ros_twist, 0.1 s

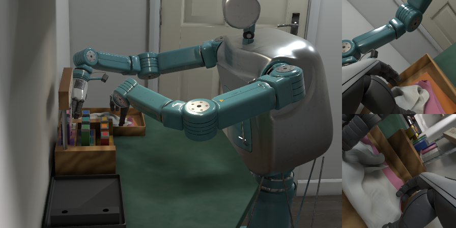R 709 -154 821, 25 -1 -97, 21 98 4, 62, tips 15 8 125, 21 85 125, 4 85 125. L 561 -111 838, 3 -40 -92, -5 91 -40, 66, tips 15 -6 124, 21 -87 125, 4 -88 125. Base. Camera 883 1522 1416, -28 -90 -32, -96 29 4

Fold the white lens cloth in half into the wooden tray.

right_twist: {linear: {x: 0.000, y: 0.000, z: 0.000}, angular: {x: 0.00, y: 0.00, z: 0.00}}
right_gripper: {position: 0.062}
right_thumb: {thumb_x: 0.000, thumb_y: 0.000, thumb_z: 0.000}
right_index: {index_x: 0.000, index_y: 0.000, index_z: 0.000}
right_middle: {middle_x: 0.000, middle_y: 0.000, middle_z: 0.000}
left_twist: {linear: {x: -0.016, y: 0.007, z: 0.001}, angular: {x: 0.00, y: 0.00, z: 0.00}}
left_gripper: {position: 0.066}
left_thumb: {thumb_x: 0.000, thumb_y: 0.000, thumb_z: 0.000}
left_index: {index_x: 0.000, index_y: 0.000, index_z: 0.000}
left_middle: {middle_x: 0.000, middle_y: 0.000, middle_z: 0.000}
cmd_vel: {linear: {x: 0.000, y: 0.000}, angular: {z: 0.00}}
